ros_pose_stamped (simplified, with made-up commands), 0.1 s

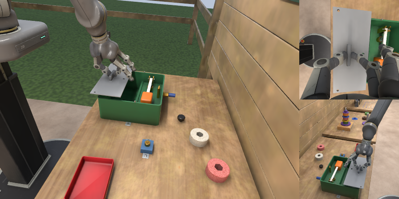R 454 103 170, 10 32 -94, 99 -1 11, 6, tips 0 -16 175, 30 95 176, 0 13 177, -30 95 176. Base. Camera 693 -637 565, -6 82 -58, 99 12 6
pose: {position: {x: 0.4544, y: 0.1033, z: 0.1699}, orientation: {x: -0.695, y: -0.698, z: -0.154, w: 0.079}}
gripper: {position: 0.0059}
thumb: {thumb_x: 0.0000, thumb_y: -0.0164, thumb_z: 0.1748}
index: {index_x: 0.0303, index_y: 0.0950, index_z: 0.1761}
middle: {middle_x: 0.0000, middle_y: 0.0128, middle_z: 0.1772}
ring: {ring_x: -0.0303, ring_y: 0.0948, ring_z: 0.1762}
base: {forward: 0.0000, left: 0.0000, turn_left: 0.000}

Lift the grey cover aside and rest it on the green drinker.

pose: {position: {x: 0.4537, y: 0.1039, z: 0.1658}, orientation: {x: -0.695, y: -0.698, z: -0.154, w: 0.079}}
gripper: {position: 0.0001}
thumb: {thumb_x: 0.0000, thumb_y: -0.0024, thumb_z: 0.1688}
index: {index_x: 0.0303, index_y: 0.0946, index_z: 0.1763}
middle: {middle_x: 0.0000, middle_y: -0.0092, middle_z: 0.1662}
ring: {ring_x: -0.0303, ring_y: 0.0941, ring_z: 0.1759}
